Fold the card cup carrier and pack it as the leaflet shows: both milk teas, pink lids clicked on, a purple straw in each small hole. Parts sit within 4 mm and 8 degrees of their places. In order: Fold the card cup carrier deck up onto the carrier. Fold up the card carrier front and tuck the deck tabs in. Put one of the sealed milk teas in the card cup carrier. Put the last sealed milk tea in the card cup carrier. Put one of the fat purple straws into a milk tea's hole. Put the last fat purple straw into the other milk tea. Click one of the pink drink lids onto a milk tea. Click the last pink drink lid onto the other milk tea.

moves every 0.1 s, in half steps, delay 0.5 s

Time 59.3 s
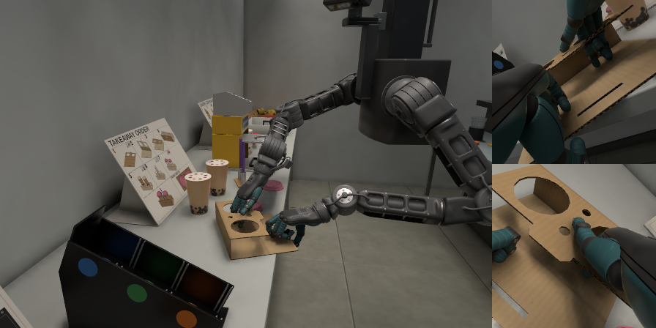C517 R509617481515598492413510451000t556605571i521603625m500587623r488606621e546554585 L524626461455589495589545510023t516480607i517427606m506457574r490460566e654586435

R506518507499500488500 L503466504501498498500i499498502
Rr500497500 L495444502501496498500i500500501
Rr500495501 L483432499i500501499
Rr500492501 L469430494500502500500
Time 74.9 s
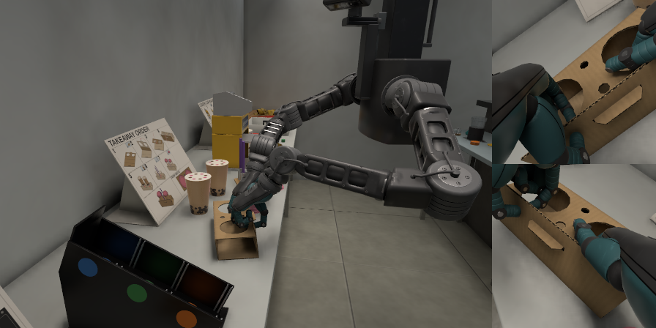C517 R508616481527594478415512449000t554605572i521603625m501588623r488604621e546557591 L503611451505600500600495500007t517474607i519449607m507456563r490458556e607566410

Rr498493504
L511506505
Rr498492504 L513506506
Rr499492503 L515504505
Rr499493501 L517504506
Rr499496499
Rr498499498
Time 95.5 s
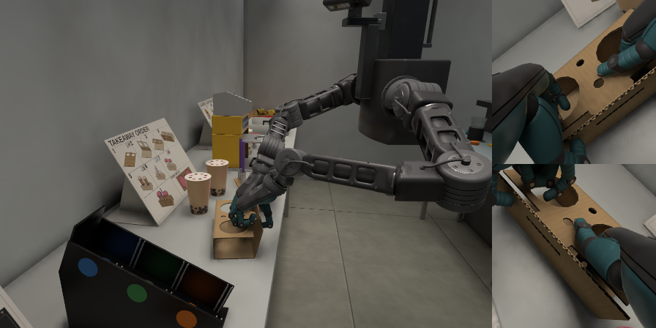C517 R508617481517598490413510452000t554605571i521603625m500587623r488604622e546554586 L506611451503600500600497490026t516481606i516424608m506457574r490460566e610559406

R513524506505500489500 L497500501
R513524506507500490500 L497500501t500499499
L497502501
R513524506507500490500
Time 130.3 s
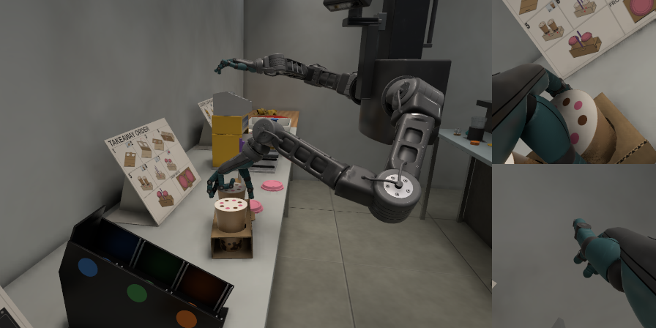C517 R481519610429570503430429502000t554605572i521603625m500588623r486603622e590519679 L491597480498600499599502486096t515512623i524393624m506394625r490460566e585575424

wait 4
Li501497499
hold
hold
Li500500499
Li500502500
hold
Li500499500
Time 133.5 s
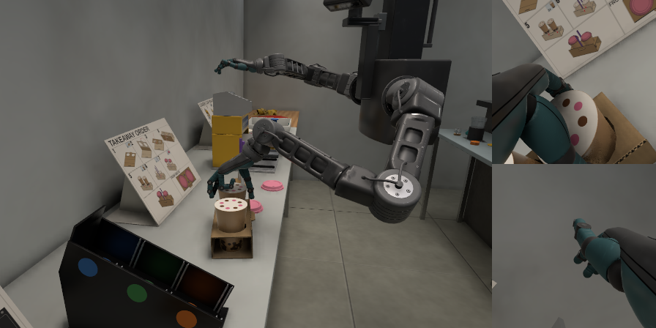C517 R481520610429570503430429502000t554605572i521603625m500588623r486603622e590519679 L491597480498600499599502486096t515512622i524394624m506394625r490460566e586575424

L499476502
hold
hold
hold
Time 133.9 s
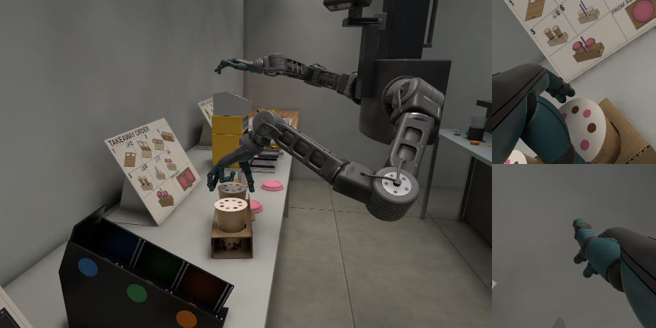C517 R481520610429570503430429502000t554605572i521603625m500588623r486603622e590519679 L491590480498600499599502486096t515512622i524394624m506394625r490460566e583574424

hold
L501492512t500481502i500515501m500512500
L503482526500502500500
L505478551500506500500t500483501i500513500m500512500e471496519
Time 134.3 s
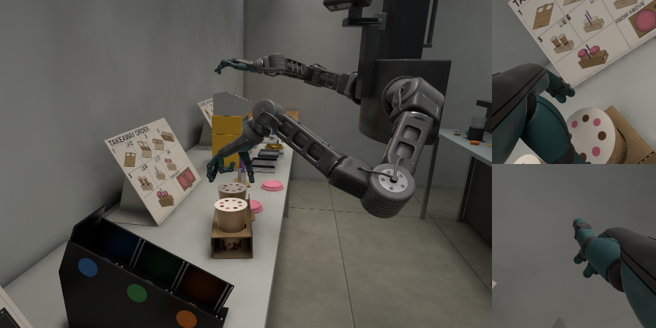C517 R481520610429570503430429502000t554605572i521603625m500588623r486603622e590519679 L491584481498600499599502486096t515512622i524394624m506394625r490460566e581572424

L505480573500508500500t500488500i500511500m500512500
L508480599501510498500t500488500i500513500m500512500
L512478616501510498500t500487500i500512500m500512500
L512476625501512498500t500490500i500512500m500512500
L511474627501512498500t500498500i500505500m500512500
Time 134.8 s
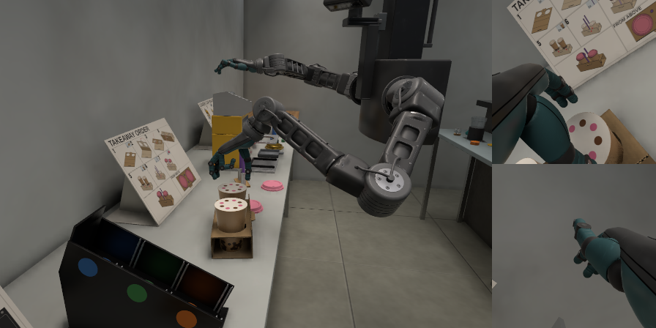C517 R481520610429570503430429503000t554605572i521603625m500588623r486603622e590519679 L492582484498600498599502485075t515496624i524408625m506404625r490460566e580572425

L513474628501512498500t500498500i500505500m500505500
L513474628501512498500t500502500i500501500
L513474628500512500500t500490498i499506499m500503499r500500499
L511474627502512501500t500498500i500501500m500503500r500500501
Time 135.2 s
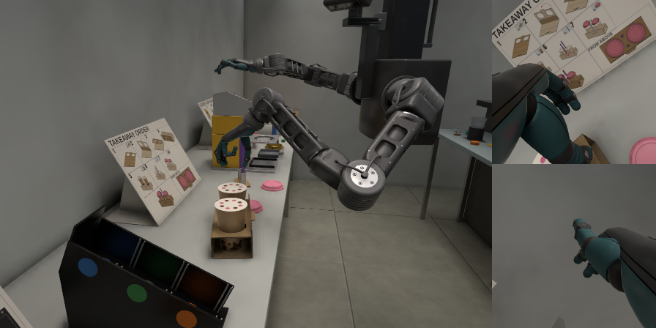C517 R481520610429570503430429503000t554605572i521603625m500588623r486603622e590519679 L493578504498600499598501478048t515482624i524422625m506418625r490460566e570573435

L511476622503512499500t501488498i499506499m500507499r500500499e462474586
L512478614501510498500t500503501i500498501m500500501r500500501e459452567
L509480597500508500500m500499500e462438544
L507484579502508501500e468438529
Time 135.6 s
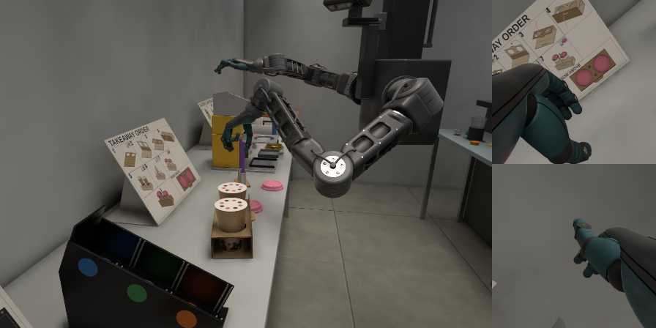C517 R481520610429570503430429503000t554605572i521603625m500588623r486603622e590519679 L496573530500600499595500470039t515480624i524427625m506425625r490460566e558572453

L505490555i500499500e480456519
L503494535e487472514
L502496519500502500500e494486508
Le497494501
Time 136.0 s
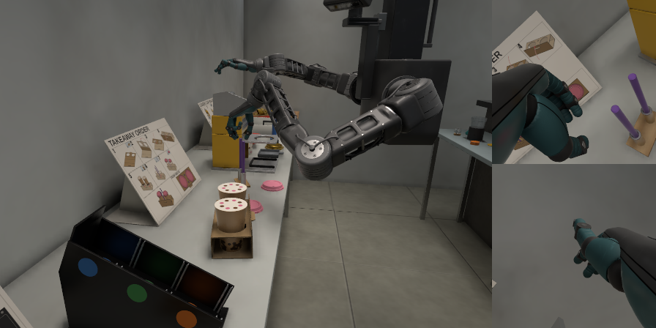C517 R481519611429570503430429502000t554605572i521603625m500588623r486603622e590519679 L498568555500600499593500463029t516474624i523430625m506430625r490460566e549566470

L500500500
hold
L501502498t500495500i500505500m500504500
L502516501
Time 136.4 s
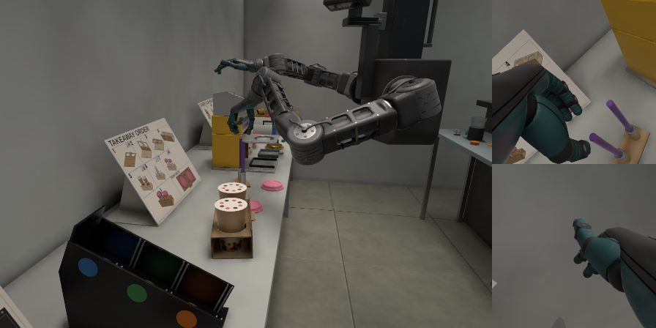C517 R481520610429571503430429502000t554605572i521603625m500588623r486603622e590519679 L499566565500600500592500460035t515478625i523428626m506428625r490460566e544556475

L502530501m500504500
L504542502t500491498i500505499m500504499r500500499
L502544501t500499500i500501500m500500501r500501500
L502544501m500501500
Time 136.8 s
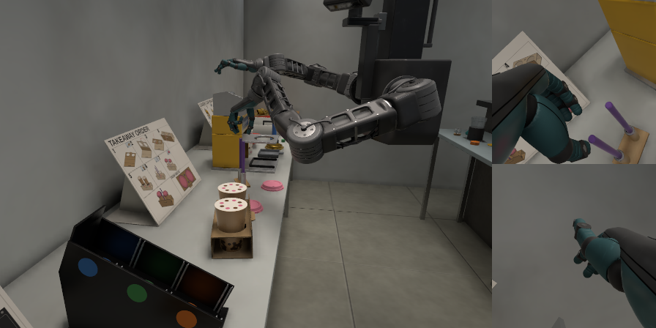C517 R481520610429570503430429502000t554605572i521603625m500588623r486603622e590519679 L499566566500600500591500459035t515478625i523428626m506428625r490460566e544555475

L500542500i500498500
L500536500
L500528500r500499500
L500514500
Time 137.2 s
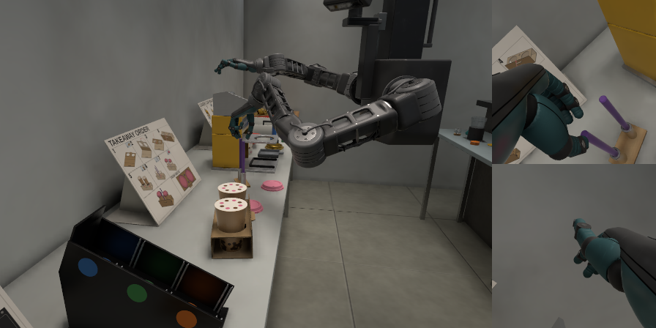C517 R481520610429570503430429502000t554605572i521603625m500588623r486603622e590519679 L500572566500600500591500459021t515470624i523435625m506434625r490460566e545558474

L500506500
hold
hold
Lt500495500i500504500m500504500
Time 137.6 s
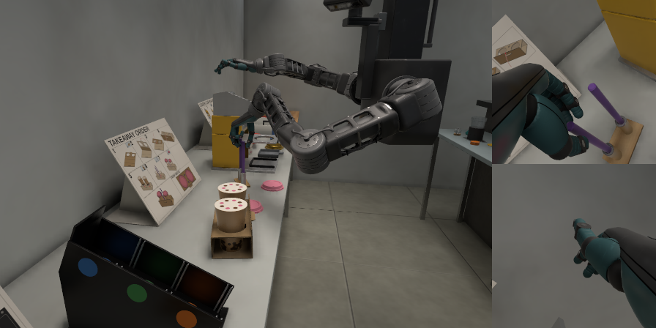C517 R481520610429570503430429502000t554605572i521603625m500588623r486603622e590519679 L500580566500600500591500459024t515472624i523434625m506434625r490460566e547562473

hold
Lt500495500i500504500m500504500
Lt500495500i500505500m500504500
Lt500496500m500504500
Lt500495500i500505500m500504500
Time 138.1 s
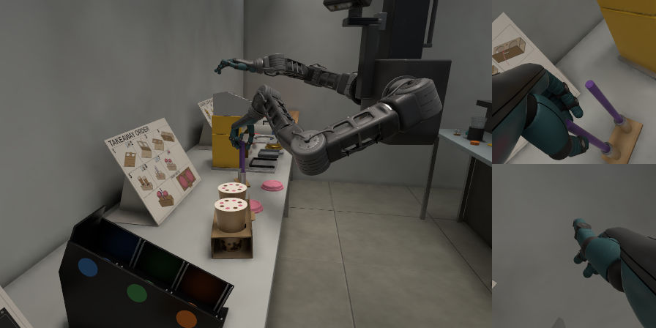C517 R481520610429570503430429502000t554605572i521603625m500588623r486603622e590519679 L500581566500600500591500459024t515472624i523433625m506434625r490459566e547563473

Lt500495500i500505500m500505500
Lt500495500i500505500m500505500
Lt499500500i500505500m500499500
Li500506500
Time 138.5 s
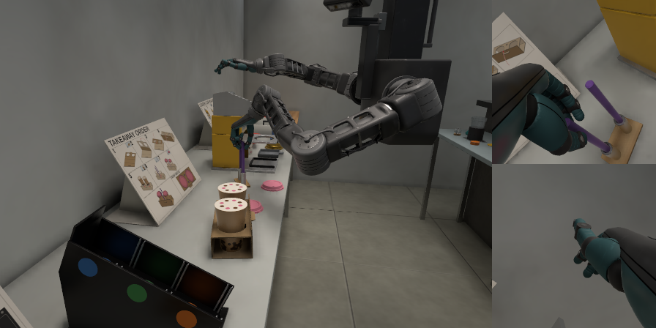C517 R481520610429570503430429502000t554605572i521603625m500588623r486603622e590519679 L500581566500600500591500459012t515466625i524439625m506439625r490459566e547563473

Lt500491497i499502499m500504498r500500499
Lt501486495i499502498m500508497r500500497
Li499503498
Lt501488497i499504498r500500497
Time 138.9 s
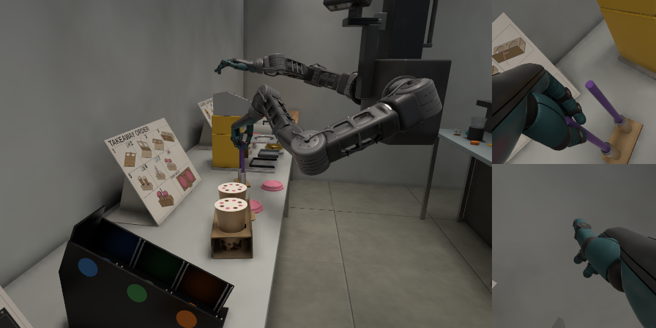C517 R481519610429570503430429502000t554605572i521603625m500588623r486603622e590519679 L500581566500600500591500459005t516463625i524444626m506442626r490459566e547563473

Lt500489497i499505498r500500497
Lr500500497
Lr500500497
hold
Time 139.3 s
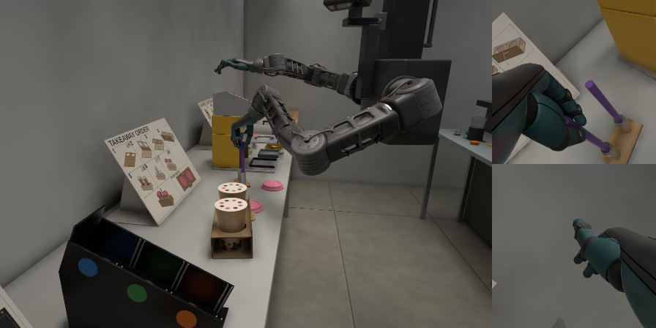C517 R481520610429570503430429502000t554605572i521603625m500588623r486603622e590519679 L500581566500600500591500459003t515462624i524446625m507442625r490459564e547563473

L500490500r500499497
L500474500
L500448500
L500426500t499489496i499503499r500499498
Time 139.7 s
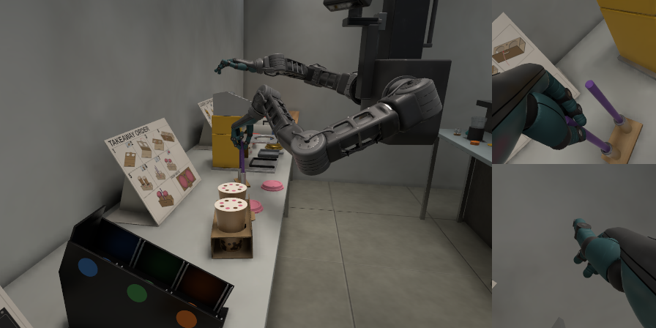C517 R481520610429570503430429502000t554605572i521603625m500588623r486603622e590519679 L500581566500600500591500459002t516462625i524446625m507442626r490459561e547563473

L499410497e479448508
L498406495e474424494
L493416468e479418461
L488440428502502501500e494444429
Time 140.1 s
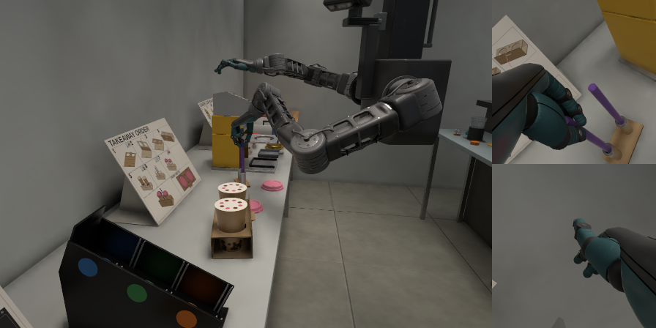C517 R481520610429570503430429502000t554605572i521603625m500588623r486603622e590519679 L500578566500600500591500459002t516462625i524446625m507442626r490458558e547562473

L483464390e511480406
L481478372m499508496r499499500e525500397
L478480368500502500500e533504398
L478480368e539500399
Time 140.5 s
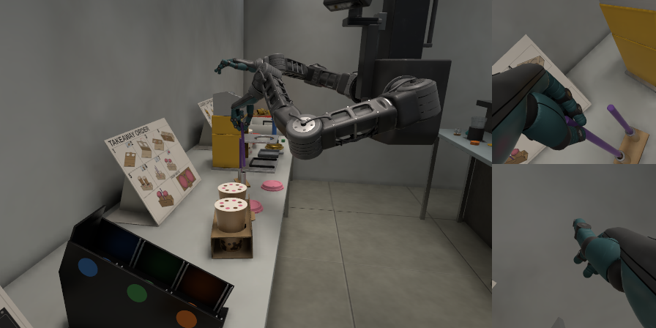C517 R481519611429570503430429502000t554605572i521603625m500588623r486603622e590519679 L500560565500600500591500459003t515461625i524446625m507442626r490458556e542552474

L478480368500502500500
L479480366500502500500
L479480366500502500500
L479480366500502500500t499488496m499508497e550502431
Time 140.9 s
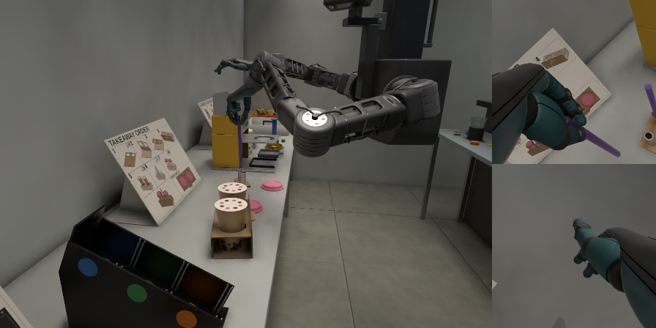C517 R481520610429570503430429502000t554605572i521603625m500588623r486603622e590519679 L496553543499600500591501459002t515461625i524446625m507442625r490457556e544545457

L479486366502502501500t499489497i499503499
L479490366502502501500t499488496
L479494366500502500500t499487496i499504499m500510496
L478496368t499485494i499505498m500510495
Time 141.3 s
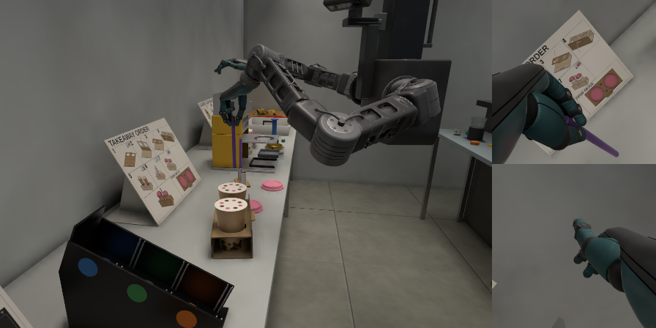C517 R481520610429570503430429502000t554605572i521603625m500588623r486603622e590519679 L492549516499600501590501457002t515461625i524446625m506442625r489457556e553545438

L481508385500502500500
L485524411i499504498
L491542445t499486495m500511495
L496558476499500502500
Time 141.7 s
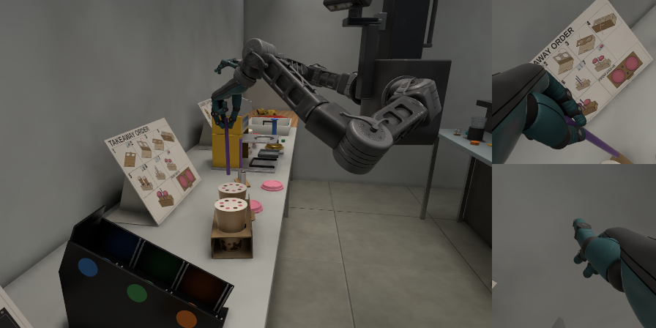C517 R481520610429570503430429502000t554605572i521603625m500588623r486603622e590519679 L487546488498600502590502456002t515461625i523446625m506442626r489457556e564545424

L498562495t498490497i500501500m500508497
L500550500
L500530500m499509496
hold
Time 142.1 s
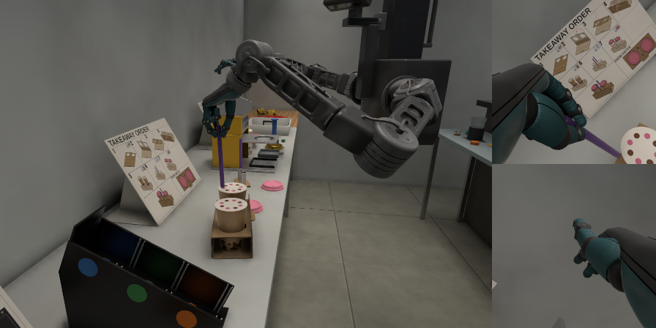C517 R481520610429570503430429502000t554605572i521603625m500588623r486603622e590519679 L484549467499600502589502455001t515460624i524447625m506442626r489457556e573545416

hold
L500500500
hold
L501506498499500497500
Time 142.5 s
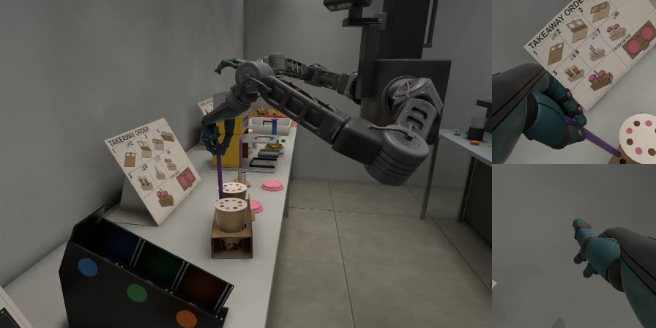C517 R481520611429571503430429502000t554605572i521603625m500588623r486603622e590519679 L484560465498600502589503455002t515461625i524447625m507441626r489457556e578548413

L504514497498500495500
L504518497496500494500
L503518499
L500514500
hold
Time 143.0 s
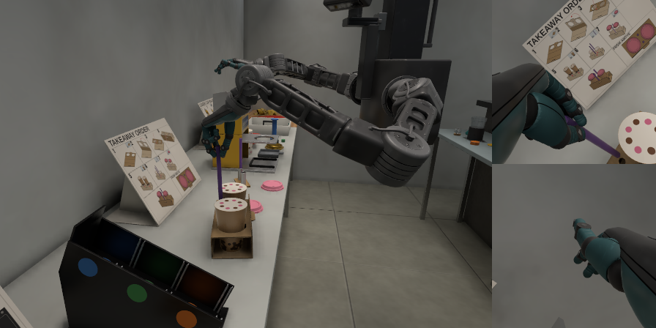C517 R481520610429570503430429502000t554605572i521603625m500588623r486603622e590519679 L484561465498600502589503455002t515461625i524447625m506441626r489457556e579548413

hold
Lt498490496m499510495
hold
L500504500
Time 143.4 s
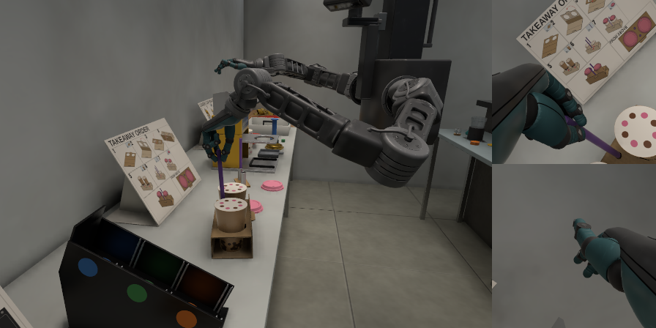C517 R481519610429570503430429502000t554605572i521603625m500588623r486603622e590519679 L484564465501600500589499455002t515461625i524447625m506441626r489457556e578549414

L499508497
L499514497
L498518499
L500520500t497489496m500510495
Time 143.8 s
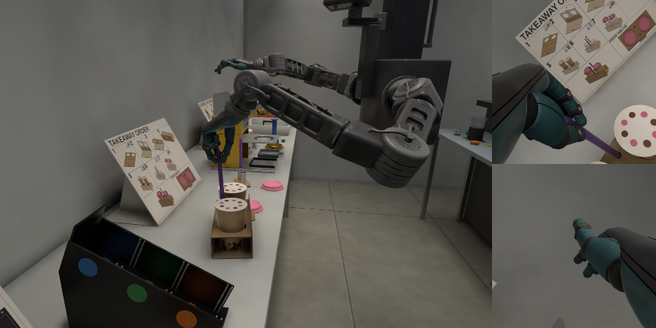C517 R481520610429570503430429502000t554605572i521603625m500588623r486603622e590519679 L484565465501600500589499455002t515461625i524447625m506442626r489457556e579549413

L500520500
L500514500t498488496
L502514501t498487495i499502499m500511495
Lt498486495
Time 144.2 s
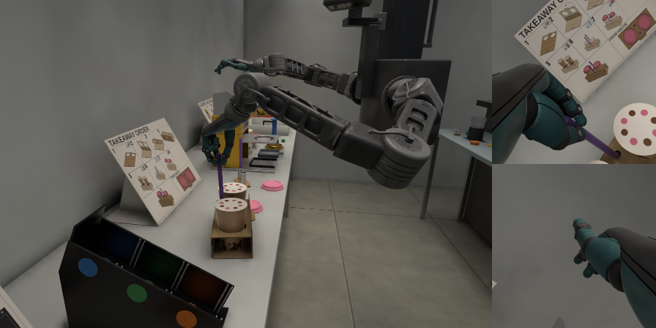C517 R481520610429570503430429502000t554605572i521603625m500588623r486603622e590519679 L484567464501600500589499455002t515461624i524447625m506442625r489457556e579549413

hold
hold
L504500502
L504488502
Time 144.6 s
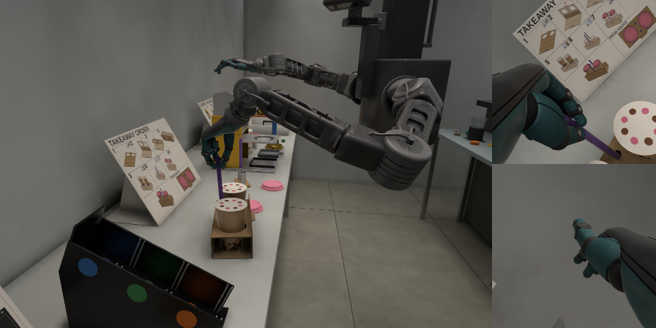C517 R481519610429570503430429503000t554605572i521603625m500588623r486603622e590519679 L483569464500600500589500455001t515461624i524447625m506442625r489457556e580550413

L502478501
L500472500
L500480500
hold
hold
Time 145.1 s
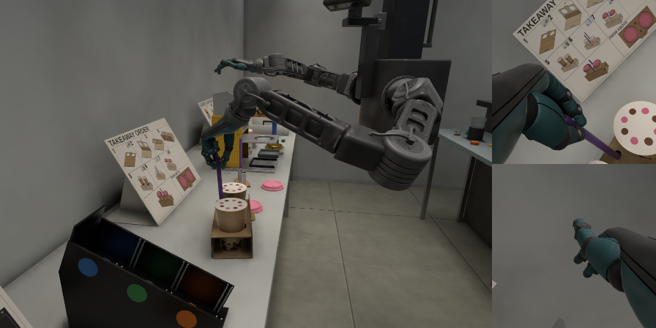C517 R481520610429570503430429503000t554605572i521603625m500588623r486603622e590519679 L484568464501600500589499455001t515460624i524447625m506442625r489457556e580550413

hold
L499506502499500497500
L499510502497500496500
L499512502497500496500
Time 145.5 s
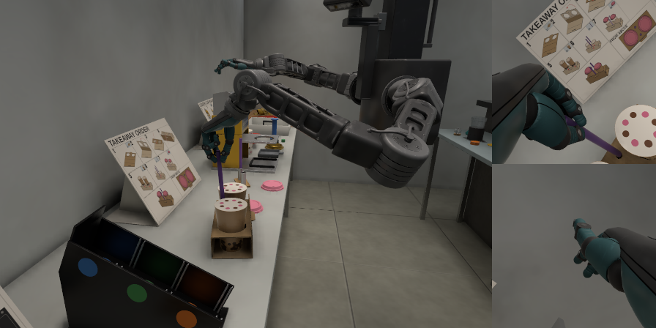C517 R481519610429570503430429503000t554605572i521603625m500588623r486603622e590519679 L484564464501600500589499455001t515460624i524447625m506442625r489457556e578549414

L500508500
L500506500
hold
hold
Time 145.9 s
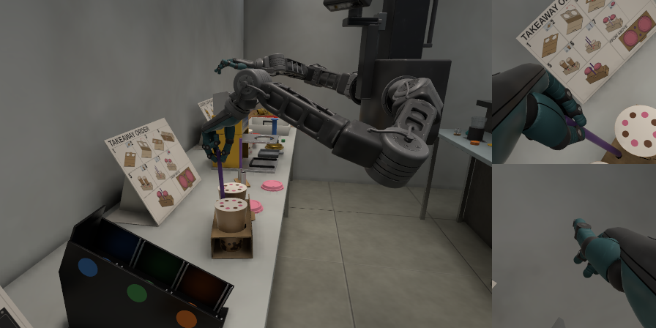C517 R481519610429570503430429502000t554605572i521603625m500588623r486603622e590519679 L484564465502600500589498455001t515460624i524447625m506442625r489457556e578549414

hold
L502504501
L502512501
L503518499t497486495m499512494
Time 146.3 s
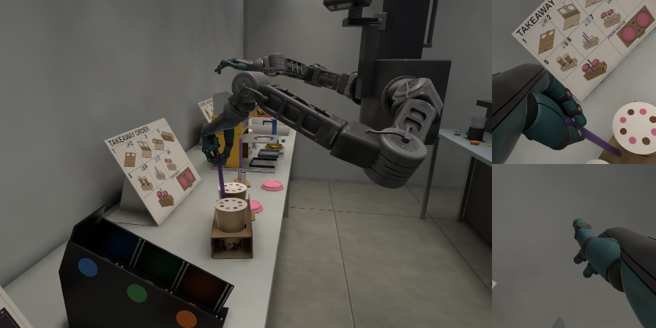C517 R481519610429570503430429502000t554605572i521603625m500588623r486603622e590519679 L484566465503600498589496455001t515460624i524447625m506442625r489457556e578550414

L501520498
L500520500
L502524501
L504524502
hold
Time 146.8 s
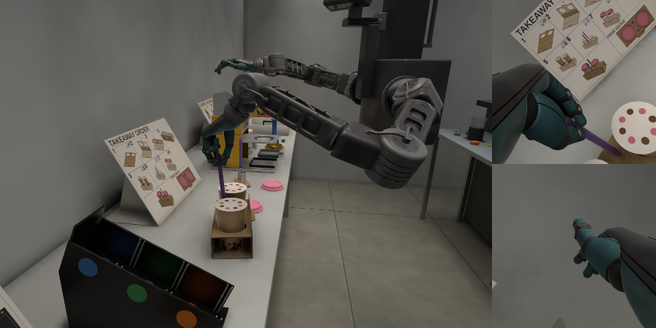C517 R481519610429570503430429502000t554605572i521603625m500588623r486603622e590519679 L484567465503600498589497455001t515460624i524447625m506442625r489457556e578550414

hold
L506506501e502494496
L506494501
L504484500
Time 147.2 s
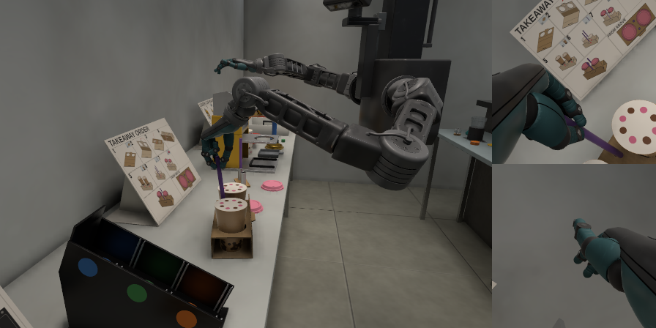C517 R481519610429570503430429503000t554605572i521603625m500588623r486603622e590519679 L484569465502600499589498455001t514460624i523447625m505442625r489457556e579551414

L502478501
L500482500
L500492500
hold
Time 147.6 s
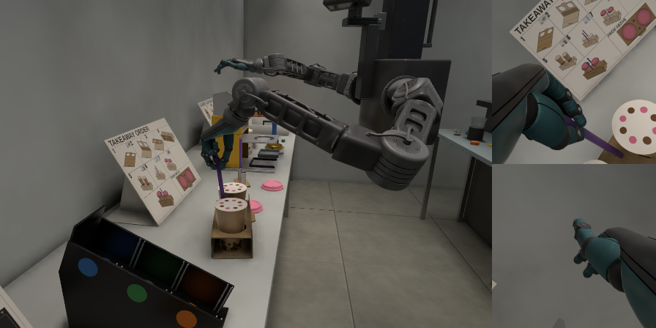C517 R481520610429570503430429503000t554605572i521603625m500588623r486603622e590519679 L484569465502600498589497455001t514460624i523447625m505442624r489457556e579550414

hold
L498504499499500502500
L498510499498500504500
L498512499
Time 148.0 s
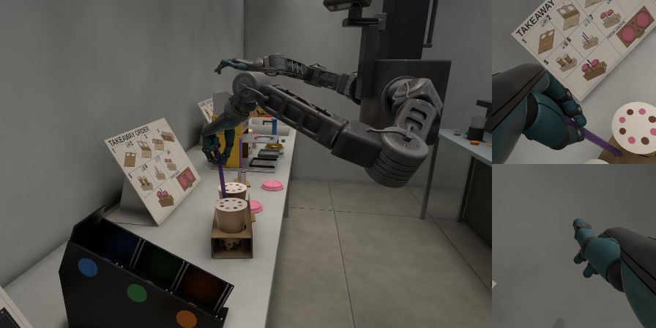C517 R481519610429570503430429502000t554605572i521603625m500588623r486603622e590519679 L484566465503600498589497455001t514461624i523447625m505442625r489457556e578549414

L500510500499500502500
hold
L500502500
hold
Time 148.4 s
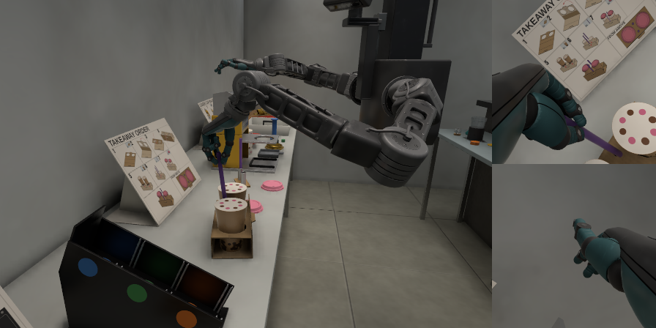C517 R481519610429570503430429502000t554605572i521603625m500588623r486603622e590519679 L484566465503600498589497455001t514461624i523447625m505442625r489457556e578549414

hold
L500506500
L502514501
L503520499
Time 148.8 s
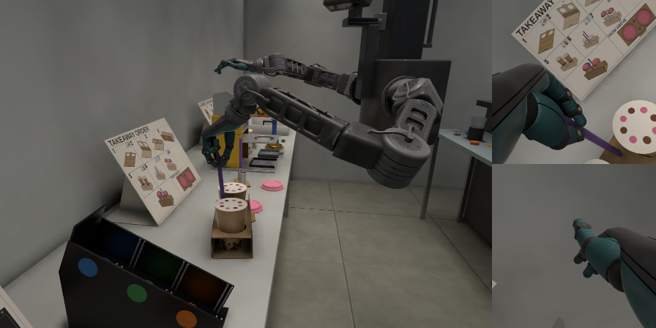C517 R481519610429570503430429502000t554605572i521603625m500588623r486603622e590519679 L484568465501600497589498455001t514461624i523447625m505442625r489457556e579549413

L500520500
L502528501
L504532502
L506530501
hold
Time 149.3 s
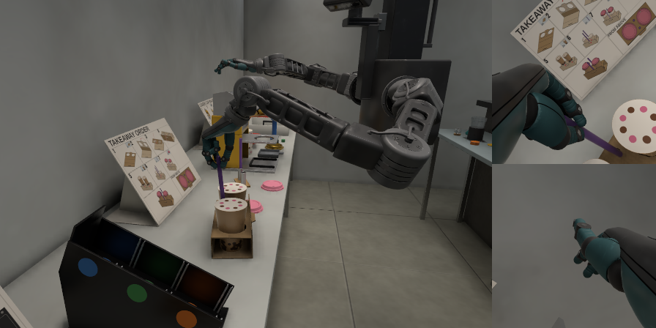C517 R481519610429570503430429502000t554605572i521603625m500588623r486603622e590519679 L484569465501600497589498455001t514461624i523447625m505442625r489457556e579550413

hold
Lt504488496i499503499
L505512503
L505502503
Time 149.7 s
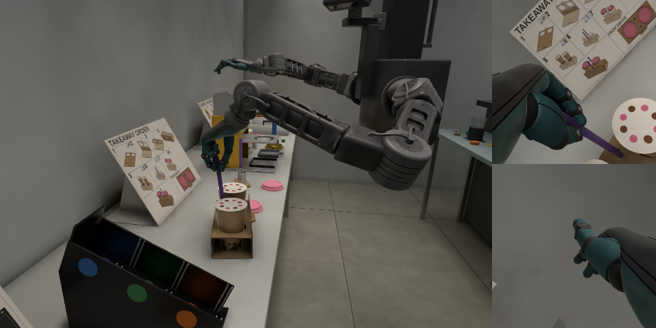C517 R481519610429570503430429503000t554605572i521603625m500588623r486603622e590519679 L484571464500600498589499455000t511459624i524446625m505443624r489457556e580550413

L505490503
L502480501t505486495i498507497m501506498
L500474500
L498482499
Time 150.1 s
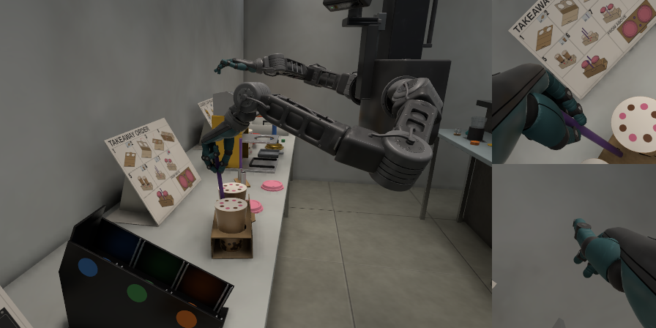C517 R481519610429570503430429503000t554605572i521603625m500588623r486603622e590519679 L484572464500600498589499455000t510459624i524446625m505444624r489457556e580551413

hold
hold
hold
L500504496504500500500
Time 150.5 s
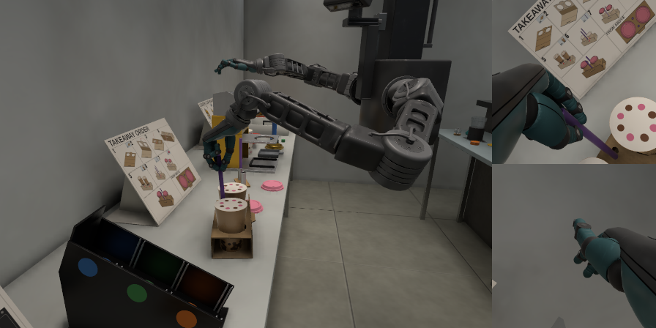C517 R481520611429571503430429502000t554605572i521603625m500588623r486603622e590519679 L484570465501600497589498455000t513459624i525444626m505446623r489457556e580550413

L497506492507500499500
L499510493
L499510497
hold
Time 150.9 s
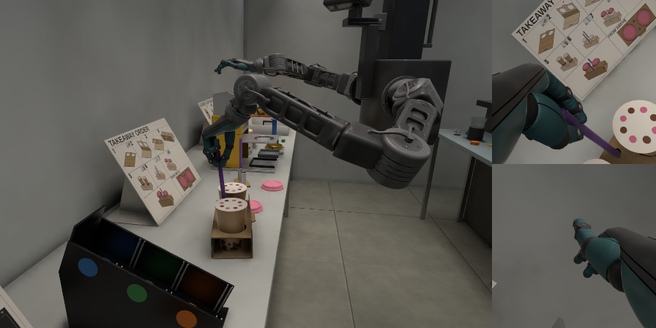C517 R481519610429570503430429502000t554605572i521603625m500588623r486603622e590519679 L484568465501600497589498455000t514459624i525444626m506445624r489457556e579549413

hold
hold
L497506501
L496512503
